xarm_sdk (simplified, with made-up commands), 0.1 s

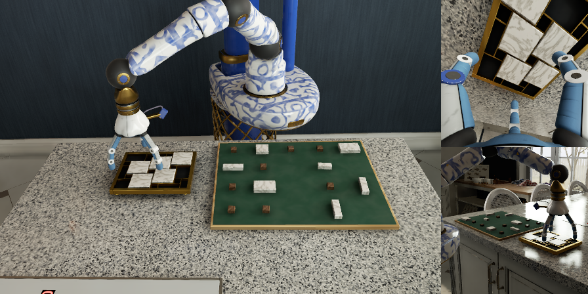R 296 -499 59, 1 0 -100, 92 -40 1, 134, tips 0 -73 147, 66 38 147, -65 38 147. Base. Camera 1227 -547 694, -79 25 -56, 33 94 -5
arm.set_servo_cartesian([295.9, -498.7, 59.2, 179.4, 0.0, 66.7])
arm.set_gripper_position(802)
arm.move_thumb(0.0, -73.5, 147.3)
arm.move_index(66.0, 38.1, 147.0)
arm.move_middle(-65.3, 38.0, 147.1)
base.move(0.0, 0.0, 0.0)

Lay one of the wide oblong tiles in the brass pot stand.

arm.set_servo_cartesian([304.0, -466.7, 64.0, 179.5, -0.5, 61.2])
arm.set_gripper_position(707)
arm.move_thumb(0.0, -66.5, 146.3)
arm.move_index(57.0, 33.1, 146.0)
arm.move_middle(-56.2, 32.0, 146.1)
base.move(0.2, -0.2, 0.0)
